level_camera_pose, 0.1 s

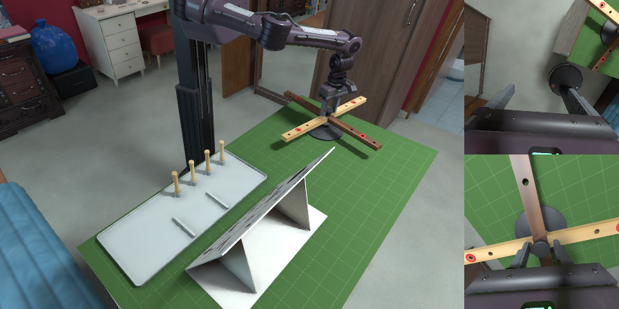R 392 666 1011, 0 100 0, -88 0 -47, 48. L 396 401 1462, 0 100 0, -49 0 -87, 110. Base. Camera 761, 0 67 75, 100 0 0
R598666503500600500412500453048 L599600615500600500451500413110 B500500500

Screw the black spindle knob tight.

R598666503500600500412500453049
